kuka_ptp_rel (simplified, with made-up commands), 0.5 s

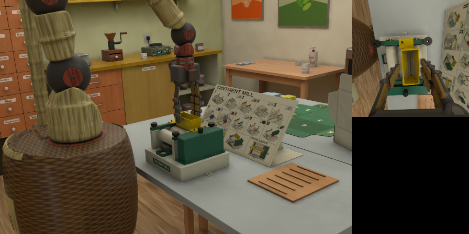R joints 3 -8 36 117 1 35 81, 414 -16 884, 0 1 -100, 100 9 0, 60. Torso joints 144. Base. Camera -219 -1152 1254, 44 85 -28, 88 -47 -6

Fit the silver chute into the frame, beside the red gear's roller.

PTP_REL {A1 -1.41, A2 -2.59, A3 -2.40, A4 0.56, A5 -0.03, A6 4.40, A7 -9.71}
GRIP(19.7)
